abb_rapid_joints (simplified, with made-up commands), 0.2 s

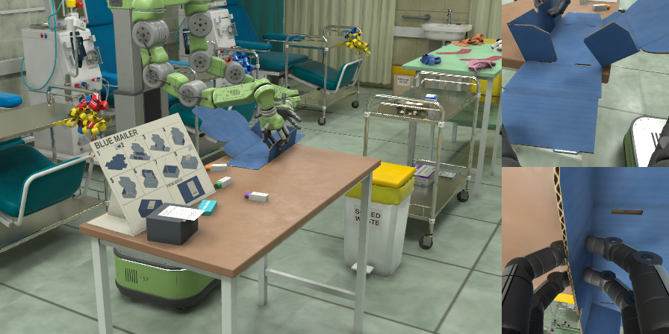R joints -1 10 46 48 57 -117 -139, 607 -112 45, 14 31 -94, -99 -1 -15, 0, tips 19 -7 144, 18 6 144, -18 3 143, -18 -11 143. L joints 33 -2 59 14 120 -141 28, 470 195 49, 11 -96 -26, -99 -11 0, 126, tips 19 101 128, 18 -103 129, -18 -99 133, -18 98 133. Torso joints 688. Base. Camera 1569 -2400 794, -41 86 -32, 90 43 0
T_ROB_R: MoveAbsJ [-0.9,10.0,46.0,47.7,56.9,-116.5,-139.4], v10, fine, tool0;
T_ROB_R: g_MoveTo 0.0;
T_ROB_R: Set_thumb [18.7,-7.4,144.0];
T_ROB_R: Set_index [18.4,5.8,143.6];
T_ROB_R: Set_middle [-18.4,2.7,142.9];
T_ROB_R: Set_ring [-18.4,-11.0,142.6];
T_ROB_L: MoveAbsJ [33.3,-1.8,59.2,14.0,120.3,-140.6,28.1], v10, fine, tool0;
T_ROB_L: g_MoveTo 126.1;
T_ROB_L: Set_thumb [18.5,100.8,128.4];
T_ROB_L: Set_index [18.4,-102.5,129.2];
T_ROB_L: Set_middle [-18.4,-98.9,132.6];
T_ROB_L: Set_ring [-18.4,98.4,132.9];
Set_torso [687.5];
Set_base [0.0,0.0,0.0];

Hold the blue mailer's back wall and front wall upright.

T_ROB_R: MoveAbsJ [-1.3,10.0,44.6,47.6,55.1,-115.0,-139.9], v50, fine, tool0;
T_ROB_R: Set_thumb [18.6,13.8,131.2];
T_ROB_R: Set_index [18.4,-21.7,124.2];
T_ROB_R: Set_middle [-18.4,-27.3,122.8];
T_ROB_R: Set_ring [-18.4,18.5,126.0];
T_ROB_L: MoveAbsJ [33.2,-1.4,58.9,13.9,120.2,-140.4,28.1], v10, fine, tool0;
T_ROB_L: Set_thumb [18.5,102.2,126.9];
T_ROB_L: Set_middle [-18.4,-103.7,127.7];
T_ROB_L: Set_ring [-18.4,102.9,128.7];
Set_base [-0.1,0.0,0.0];
